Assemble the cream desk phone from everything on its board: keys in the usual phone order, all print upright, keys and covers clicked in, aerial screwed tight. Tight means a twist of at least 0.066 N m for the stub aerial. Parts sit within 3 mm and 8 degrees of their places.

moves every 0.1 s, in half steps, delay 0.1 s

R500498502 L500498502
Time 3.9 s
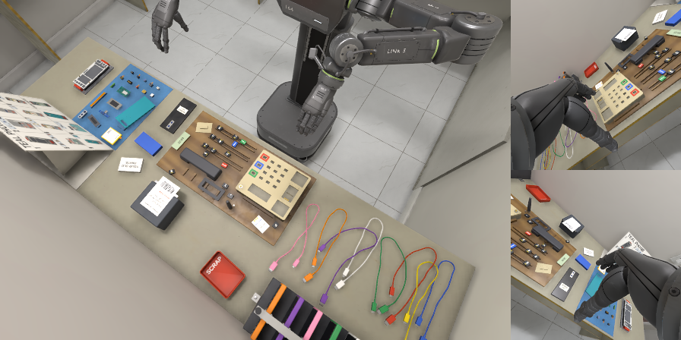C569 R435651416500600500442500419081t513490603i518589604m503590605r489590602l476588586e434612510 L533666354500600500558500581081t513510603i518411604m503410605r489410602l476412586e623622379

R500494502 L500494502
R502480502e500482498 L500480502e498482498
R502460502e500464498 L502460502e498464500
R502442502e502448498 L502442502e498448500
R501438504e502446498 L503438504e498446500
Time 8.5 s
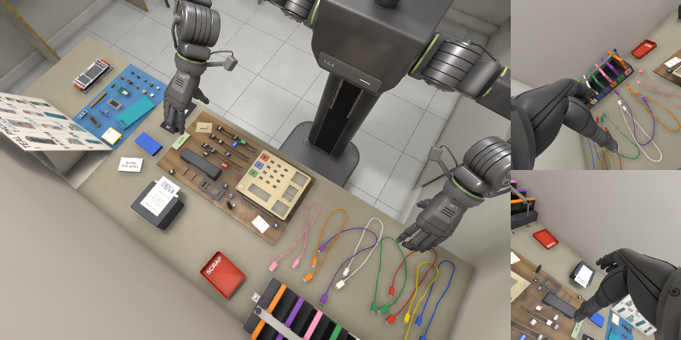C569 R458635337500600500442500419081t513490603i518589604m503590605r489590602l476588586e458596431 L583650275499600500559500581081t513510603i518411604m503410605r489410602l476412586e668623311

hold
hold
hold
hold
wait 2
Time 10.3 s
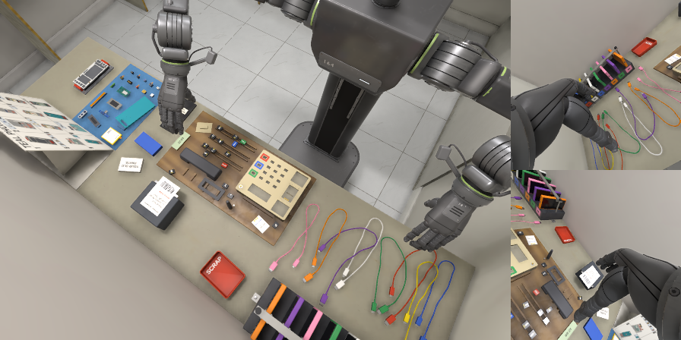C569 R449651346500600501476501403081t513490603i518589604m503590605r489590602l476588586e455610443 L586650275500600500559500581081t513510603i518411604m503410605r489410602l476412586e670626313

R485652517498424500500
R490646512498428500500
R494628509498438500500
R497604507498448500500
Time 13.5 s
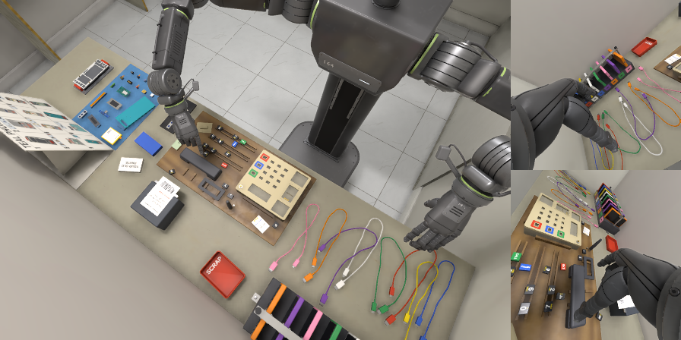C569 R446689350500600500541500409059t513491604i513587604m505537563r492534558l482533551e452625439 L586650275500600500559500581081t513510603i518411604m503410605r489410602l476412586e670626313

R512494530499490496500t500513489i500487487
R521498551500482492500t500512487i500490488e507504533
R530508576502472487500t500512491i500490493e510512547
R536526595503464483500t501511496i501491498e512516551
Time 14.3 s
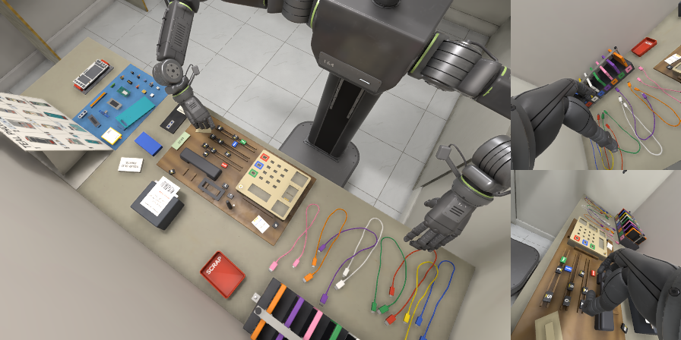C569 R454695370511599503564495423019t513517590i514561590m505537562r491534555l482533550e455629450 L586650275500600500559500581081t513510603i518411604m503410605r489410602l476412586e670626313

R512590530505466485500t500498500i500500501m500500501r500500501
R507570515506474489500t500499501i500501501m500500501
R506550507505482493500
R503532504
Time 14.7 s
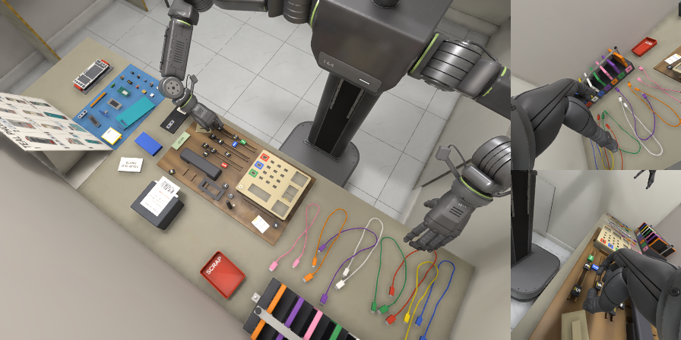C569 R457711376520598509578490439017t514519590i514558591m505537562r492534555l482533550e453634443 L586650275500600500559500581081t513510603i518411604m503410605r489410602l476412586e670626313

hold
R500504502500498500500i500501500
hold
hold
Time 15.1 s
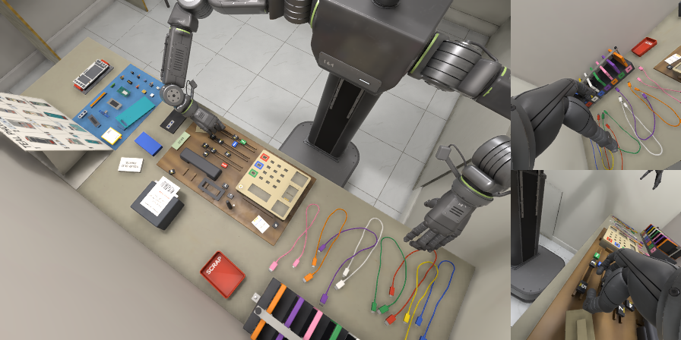C569 R458715377521597511581489442017t514518591i514560592m505537562r492534555l482533550e452636440 L586650275500600500559500581081t513510603i518411604m503410605r489410602l476412586e670626313

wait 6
R507516503504496501500
R511534504507492503500
R511542506507492503500
R509538504
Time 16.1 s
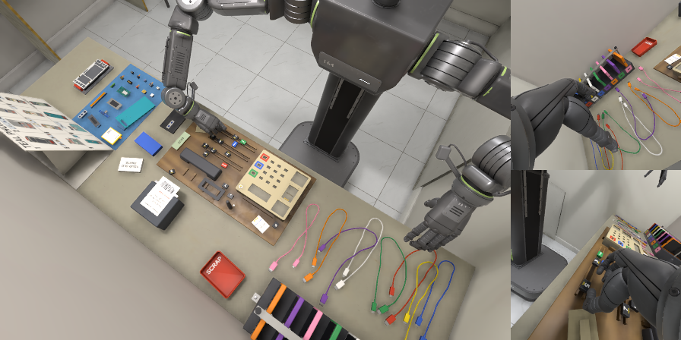C569 R459718377520597514583491444018t514518591i514561592m505537562r492534555l482533550e452636438 L586650275500600500559500581081t513510603i518411604m503410605r489410602l476412586e670626313

R507528505
R505518505t500503500i500497500
Rt501505500i500495500
hold
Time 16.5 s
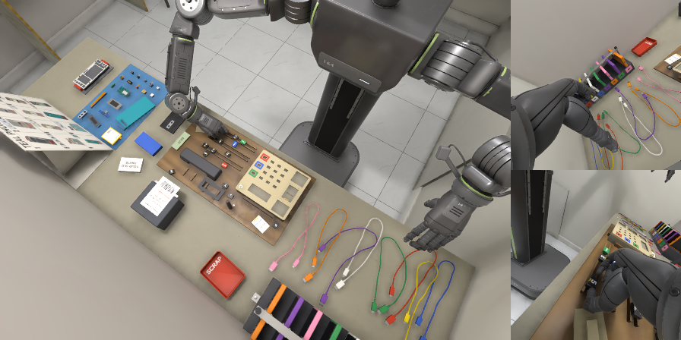C569 R459723378520597516583492445016t514520591i514559592m505537562r492534555l482533550e452639436 L586650275500600500559500581081t513510603i518411604m503410605r489410602l476412586e670626313

Ri501495500
R502500500t500502500i501495500
Ri501495500
Rt500499499i500499499
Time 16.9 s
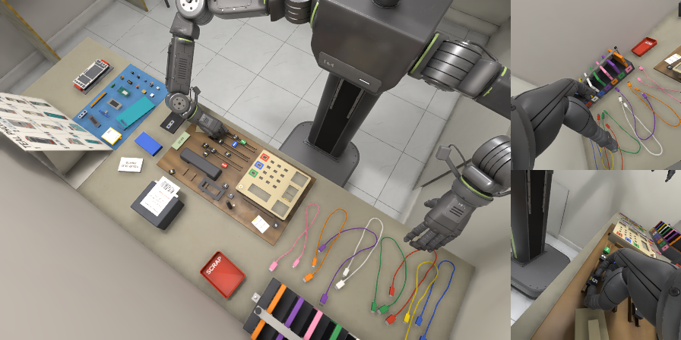C569 R460723378519597516583492445010t514523591i515554592m505537562r492534555l482533550e452639436 L586650275500600500559500581081t513510603i518411604m503410605r489410602l476412586e670626313

Rt500502498i500497498m500500498r500500498l500500498
R500498502m500500497
R500492502t501505499i501496499r500500497
R500484502i501495499m500500497l501500498
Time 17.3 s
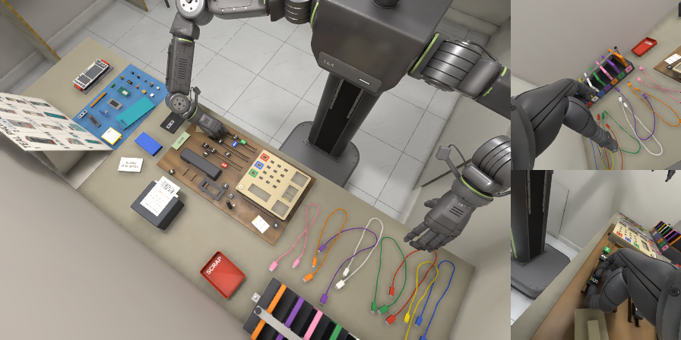C569 R460723378519597516583492445009t514523590i515553591m505537560r492534554l482533549e452639436 L586650275500600500559500581081t513510603i518411604m503410605r489410602l476412586e670626313

R504468499r500500498
R511456492498500502500m500500497r500500498l500500498
R532446469497502505500t500504498r500500498l500500498
R557446441493502507500
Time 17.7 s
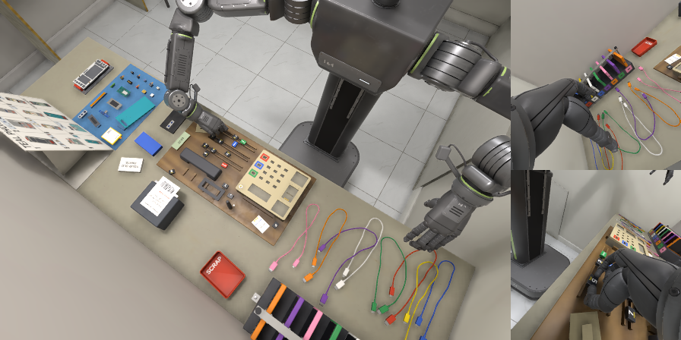C569 R460718377519597515583492445009t515523591i515553592m505537557r492534551l482533546e452637438 L586650275500600500559500581081t513510603i518411604m503410605r489410602l476412586e670626313

R582456414492502510500m500500498r500501498l500501498e494482462
R601470396490502510500e493486436
R609482386490504512500e494488413
R615492383490504512500e499492396
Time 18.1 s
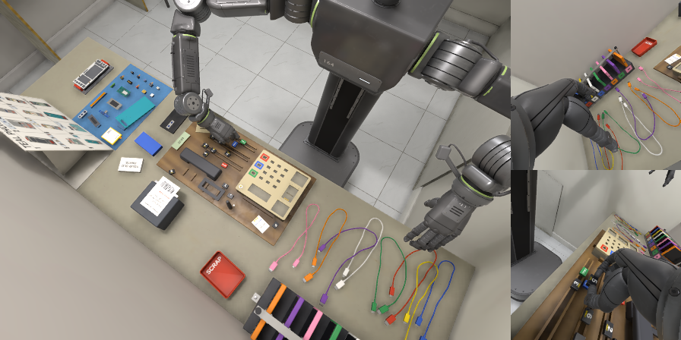C569 R473712362513599511583495445009t515524591i515553592m505537555r492535549l482534544e451634434 L586650275500600500559500581081t513510603i518411604m503410605r489410602l476412586e670626313

R615496383488504513500m500501499r500501499e505492387
R615498383488502511500e515486372
R612498387488502511500
R605498393488502511500
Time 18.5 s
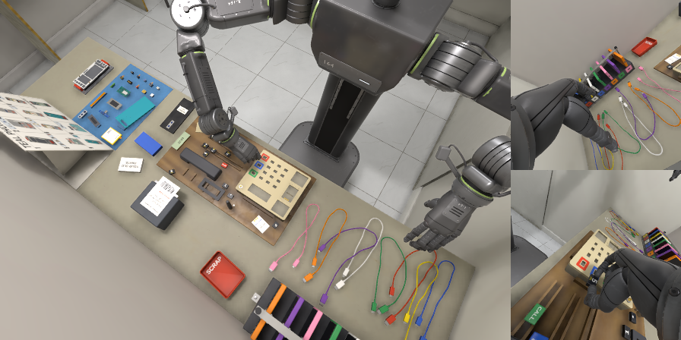C569 R489711345507600507582498443009t515524591i515553592m505538554r492535548l482534544e451632416 L586650275500600500559500581081t513510603i518411604m503410605r489410602l476412586e670626313

R590500410490502510500
R569504429491502508500e533488410
R546508454e526494438
R527512474
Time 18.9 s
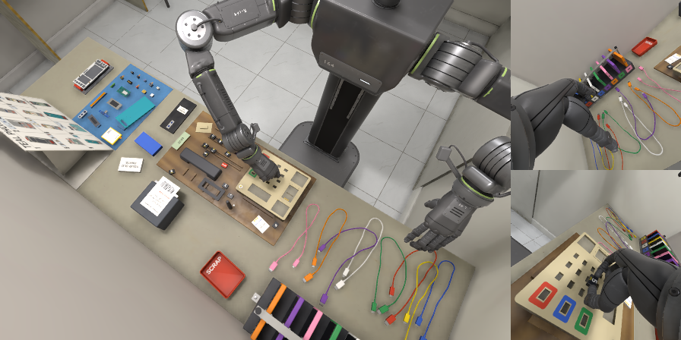C569 R505711327500600501582500443009t515524591i515553592m505538554r492536548l482534544e456629397 L586650275500600500559500581081t513510603i518411604m503410605r489410602l476412586e670626313

R512510489
hold
R500502500498500500500
R500500502
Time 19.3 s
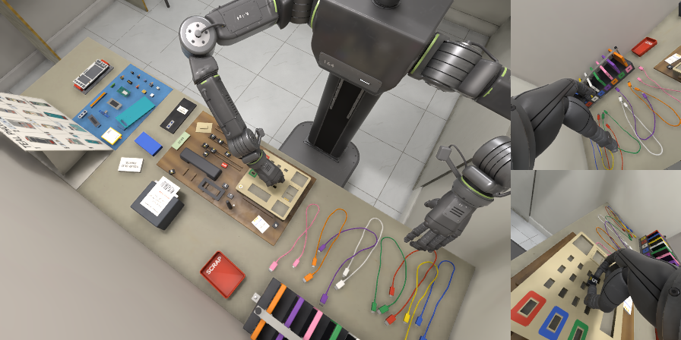C569 R507713324500600500582500443009t515524591i515553592m505538554r492536548l482534544e459630392 L586650275500600500559500581081t513510603i518411604m503410605r489410602l476412586e670626313

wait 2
R499502506504502497500
R498504511507502493500
R496508511
R497512507
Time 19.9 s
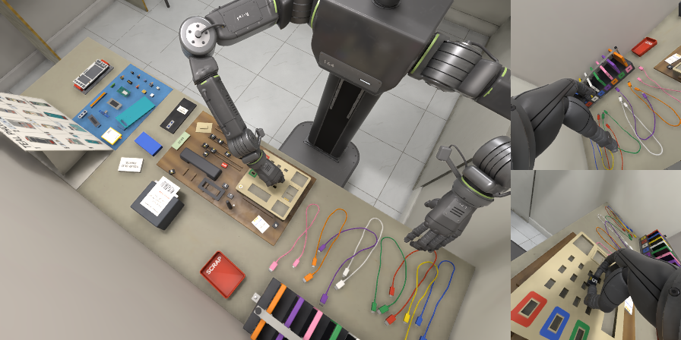C569 R507713324501600501582500442009t515524591i515553592m505538554r492536548l482534544e458630392 L586650275500600500559500581081t513510603i518411604m503410605r489410602l476412586e670626314

R499514504
R500512502
R500510502
Rt500503499i500496498
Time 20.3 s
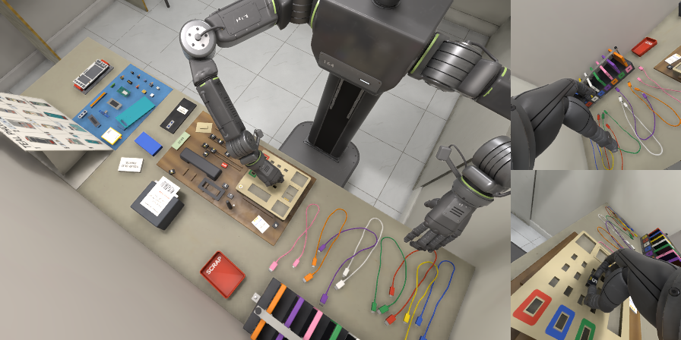C569 R507715325503600503581499442009t515524591i515553592m505538554r492536548l482534544e458633393 L586650275500600500559500581081t513510603i518411604m503410605r489410602l476412586e670626314

R501504504t500501500i500499500
Rt500499500i500501500
Rt500498500i500502501
Rt500498500i500502500
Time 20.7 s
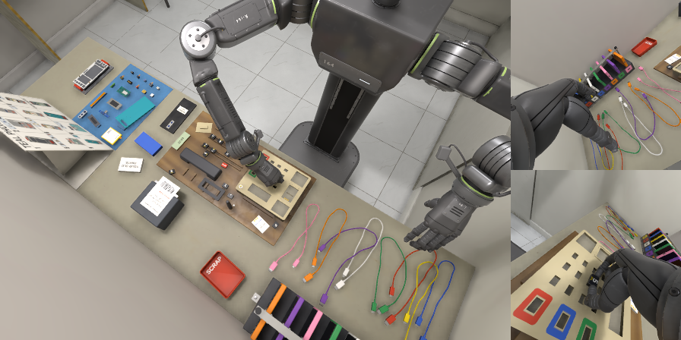C569 R507716325503600503581499442010t514523591i515553592m505538554r492536548l482534544e458634393 L586650275500600500559500581081t513510603i518411604m503410605r489410602l476412586e670626313

Rt500497500i500503500
R500500502t500496500i500503500
hold
R500498502t500499500i500503500m500499503r500500501l500500501
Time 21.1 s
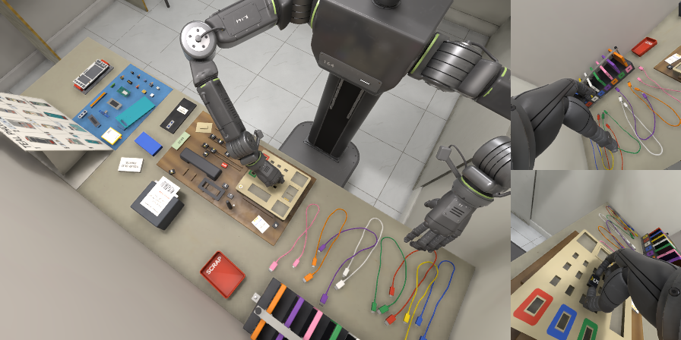C569 R507716325503600503581499442015t514519591i515556592m505538554r492536548l482534544e458634392 L586650275500600500559500581081t513510603i518411604m503410605r489410602l476412586e670626313

R500492502t500502500i499502500m500500505r500500503l501498502
R499486504i499501500m500500505r500499503l500499504
R494480509500506500500t500502500m500500505
R488478519500514502500r500500502
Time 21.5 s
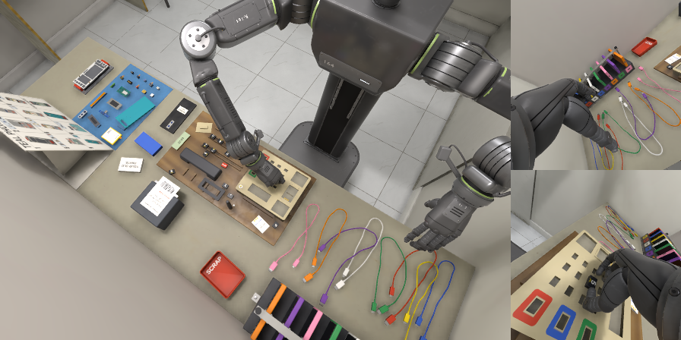C569 R507716325503600503581499442016t514519591i514559592m505537558r492535551l482533546e458633393 L586650275500600500559500581081t513510603i518411604m503410605r489410602l476412586e670626313

R477482535500536502500r500500502l500500501e486452531
R465488548498554502500m500500501l500500501e487434535
R465494556498562500500r500500502l500500501e488440539
R470494555500558498500l501500501e477486566
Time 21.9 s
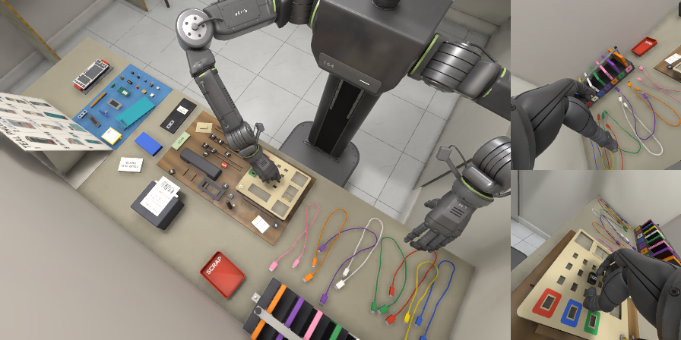C569 R503713330502600503570501429015t514521591i514559592m505537562r492535553l482533548e456626397 L586651275500600500559500581081t513510603i518411604m503410605r489410602l476412586e670626313

R474498552500556498500l501500501e469538590
R471498547500556500500r500499501
R460498553498566502500
R449500568498584502500
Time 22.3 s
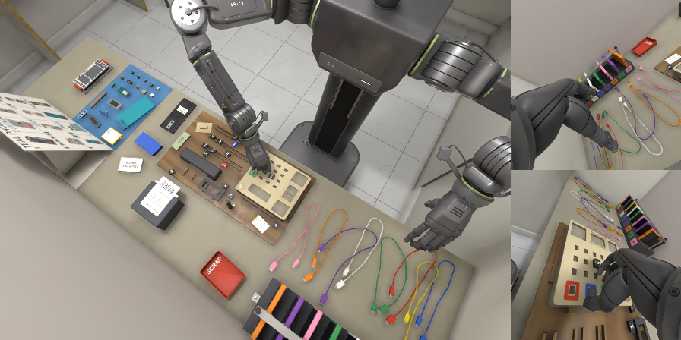C569 R499713338503600502544500410015t514521591i514559592m505537562r492535555l482533550e452628410 L586650275500600500559500581081t513510603i518411604m503410605r489410602l476412586e670626313

R439500582499602504500
R435498589499612504500
R438498586499606504500e509530586
R444502577499594504500e508516560
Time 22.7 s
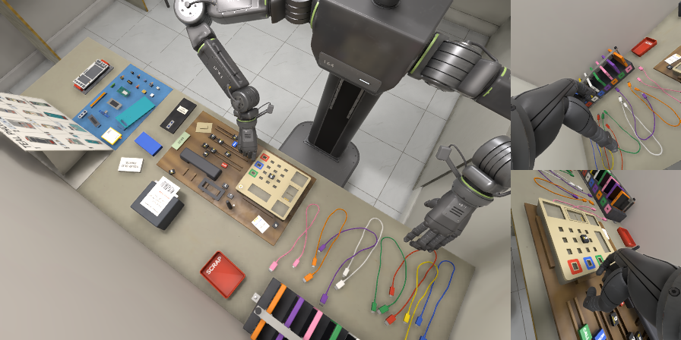C569 R490713351502600501493501400015t514521591i514559592m505537562r492534555l482533550e451639431 L586650275500600500559500581081t513510603i518411604m503410605r489410602l476412586e670626313

R459508557499576504500
R472514541501556504500
R484514524500536502500
R494510511
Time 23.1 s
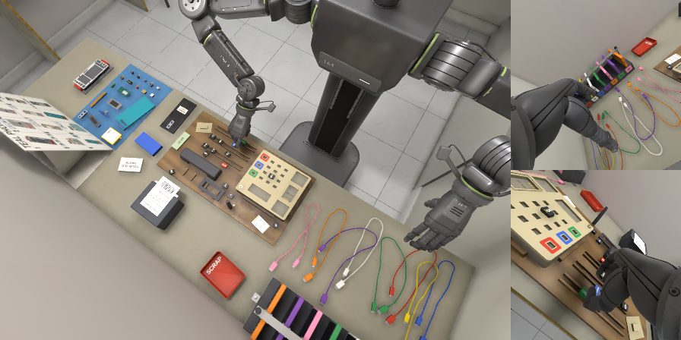C569 R482714361500600499448500415015t514521591i514559592m505537562r492534555l482533550e453642439 L586650275500600500559500581081t513510603i518411604m503410605r489410602l476412586e670626313

hold
hold
R500500502
hold
hold
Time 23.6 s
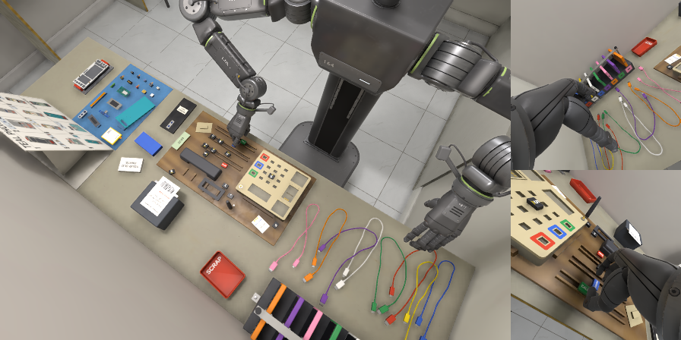C569 R481715363500600500441500419015t514521591i514559592m505537562r492534555l482533550e453643439 L586650275500600500559500581081t513510603i518411604m503410605r489410602l476412586e670626313

R500502502
R501516504
R501532506502498500500
R501538506
R501538504
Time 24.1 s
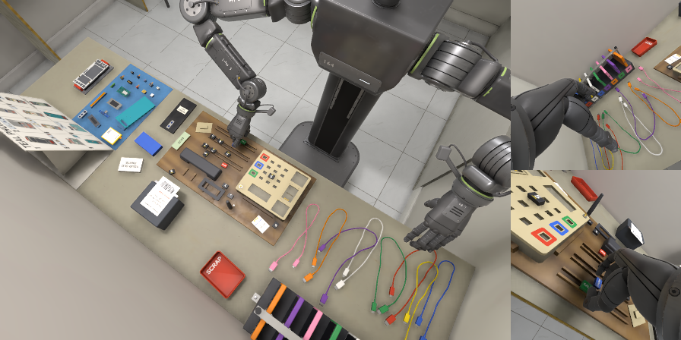C569 R481717363500600500441500419015t514521591i514559592m505537562r492534555l482533550e453644439 L586650275500600500559500581081t513510603i518411604m503410605r489410602l476412586e670626313

R500528502
R500520502
hold
R500504502
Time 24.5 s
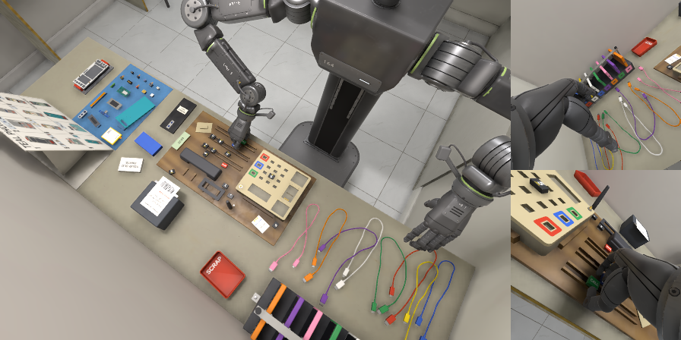C569 R481723363500600501442501419015t514521591i514559592m505537562r492534555l482533550e453647437 L586650275500600500559500581081t513510603i518411604m503410605r489410602l476412586e670626313

hold
Rt500503500i500497500
Rt501505500i501494500
hold
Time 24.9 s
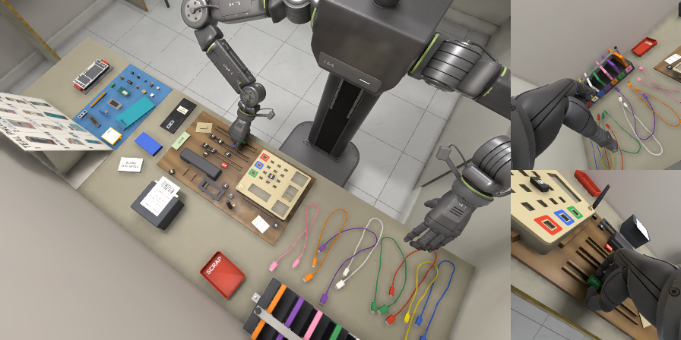C569 R481723363500600501442500419014t514521591i514558592m505537562r492534555l482533550e453647437 L586650275500600500559500581081t513510603i518411604m503410605r489410602l476412586e670626313

Rt500503500i501494500
Ri501494500
Rt499497500i500494500
Rt500499499i500498499
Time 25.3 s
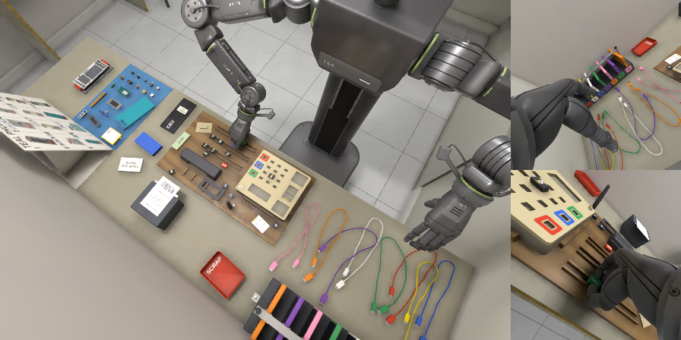C569 R481723363500600501442500419006t515525591i515551593m505537562r492534555l482533550e453647437 L586650275500600500559500581081t513510603i518411604m503410605r489410602l476412586e670626313

Rt500503498i500498497m500500499r500500499l500500499
Rt501505498m500500497r500500497l500500498
R500494502t501505498i501496498
R500486502m500500497l500500498
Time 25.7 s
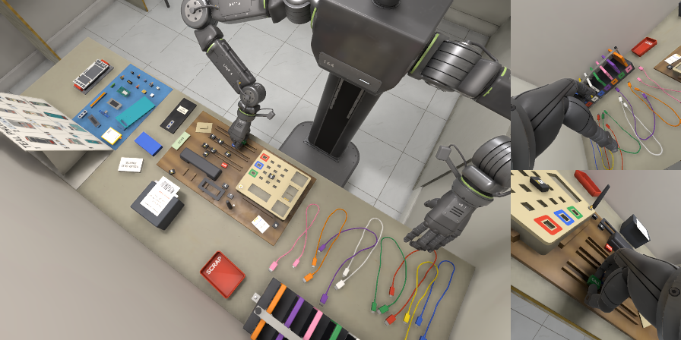C569 R481723363500600501442500419006t515525590i515550591m505537560r492534553l482533548e453647437 L586650275500600500559500581081t513510603i518411604m503410605r489410602l476412586e670626313

R502474500t500503499m500500497r500500498l501500498
R503464495r500500498
R509452476m500500497r500500498l500500498
R517444452e492484451
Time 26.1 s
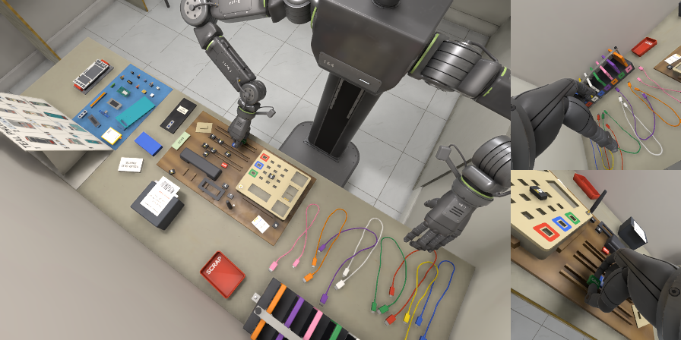C569 R481719362500600501442500419005t515526590i515550592m505537557r492534551l483533546e453646438 L586650275500600500559500581081t513510603i518411604m503410605r489410602l476412586e670626313

R528448417500498500500e492490410
R535460391m500500499r499501499l500501499e497496378
R539476380500498500500e508506368
R537486384e515508376
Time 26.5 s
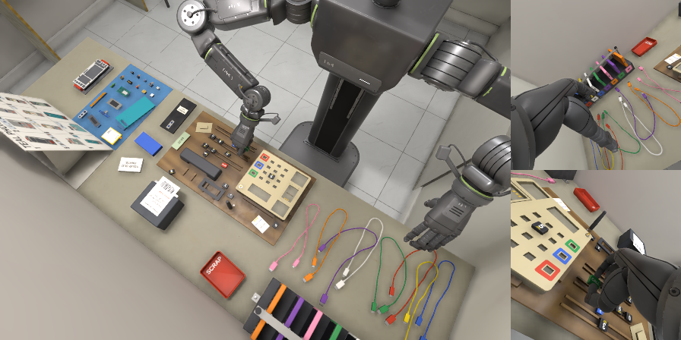C569 R485711349500600501442501418005t515526590i515550592m505537555r492534550l482534545e452644426 L586650275500600500559500581081t513510603i518411604m503410605r489410602l476412586e670626313

R531494404r500501499l500501499
R524500428498498500500
R515506454
R509512476
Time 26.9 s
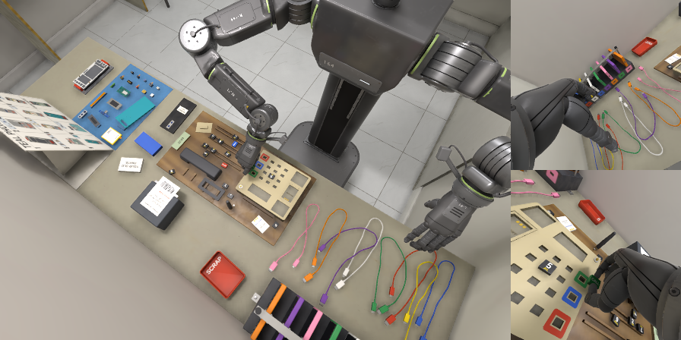C569 R490711332500600501443501418005t515526590i515550592m506537554r491535549l482535544e454645408 L586650275500600500559500581081t513510603i518411604m503410605r489410602l476412586e670626313

R504510491
hold
hold
hold
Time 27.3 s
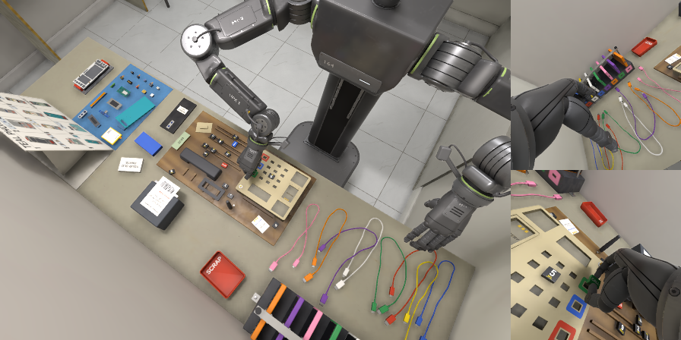C569 R491712330500600500443500418005t515526590i515550592m506537554r492535549l482535544e456647405 L586650275500600500559500581081t513510603i518411604m503410605r489410602l476412586e670626313

hold
hold
R498500502
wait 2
R498508502
R501514504
R501518504
R500516502
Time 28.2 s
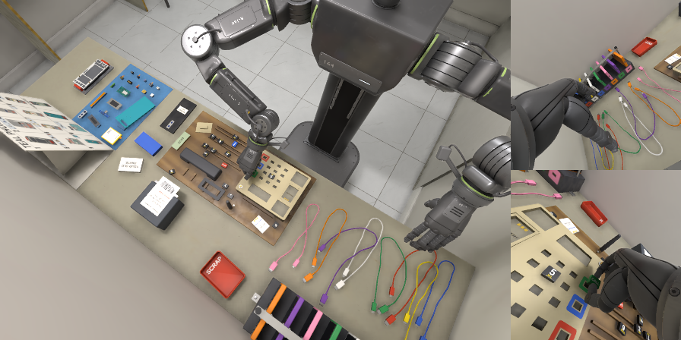C569 R491713330500600500443500418005t515526590i515550592m506537554r492535549l482535544e456648405 L586650275500600500559500581081t513510603i518411604m503410605r489410602l476412586e670626313

hold
R500506502t500502499i500496498
Rt500501500i500499500
Rt500499500i500501500
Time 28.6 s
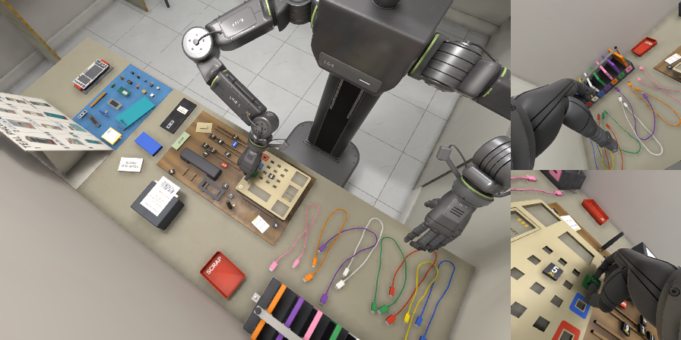C569 R491716330500600500443500418005t515526590i515550592m506537554r492535549l482535544e456649405 L586650275500600500559500581081t513510603i518411604m503410605r489410602l476412586e670626313

Rt500498500i500501500
Rt500498500i500502500
Rt500497500i500503500
hold
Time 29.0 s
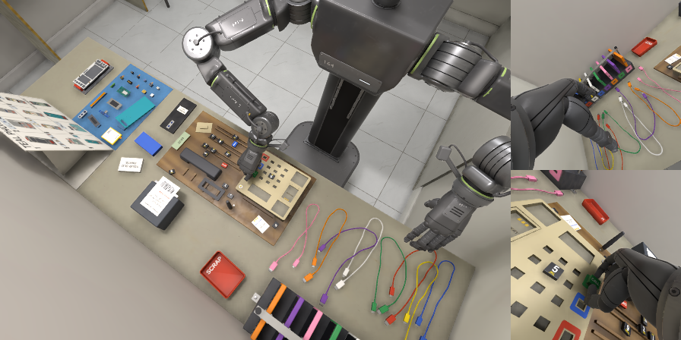C569 R491716330500600500443500418008t515524590i515551592m506537554r492535549l482535544e456649405 L586650275500600500559500581081t513510603i518411604m503410605r489410602l476412586e670626313

Rt500499500i500504500m500499504r500500502l500500502
Rt499501500m500500505l500500503
R500492502m500500505r500499505l500498504
R498486502500498500500t499498500i499503499m500500504l500499503
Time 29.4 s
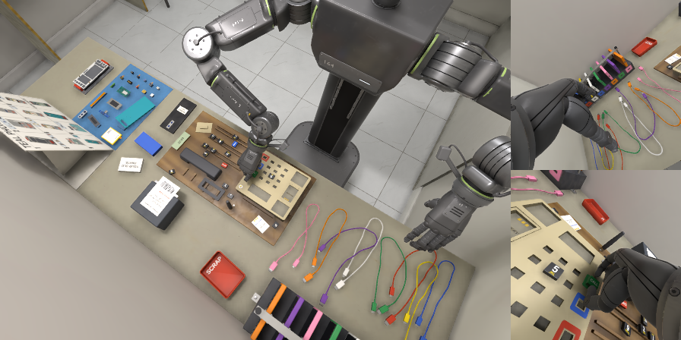C569 R491716330500600500443500418012t515522590i515555592m506536556r492535549l482535545e456649405 L586650275500600500559500581081t513510603i518411604m503410605r489410602l476412586e670626313

R493480507500492500500t500496500i499504499m500500503r500499504
R485478515500482500500t500496500r500500502l501500501
R471482528500460500500l501500501e476460560
R457488539500436500500r500500501
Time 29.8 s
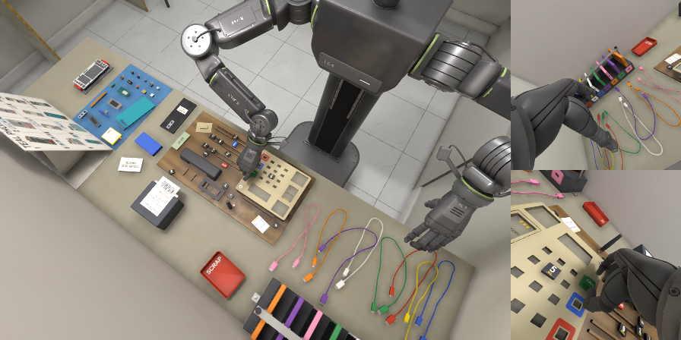C569 R490714331500600500446500416016t514520590i514559591m506537562r492534554l481533548e455647407 L586650275500600500559500581081t513510603i518411604m503410605r489410602l476412586e670626313

R445496552500412498500l500500501
R438498558500400498500
R441498553500408498500
R451496541498422498500e493428534
